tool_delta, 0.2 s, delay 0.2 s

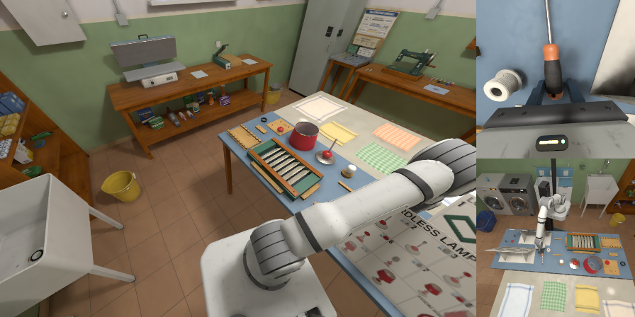R 674 753 272, 1 100 0, 73 0 -69, 44. Base. Camera 772, 0 75 66, 100 0 0

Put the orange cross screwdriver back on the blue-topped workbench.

R503499471500500500500 B500500500
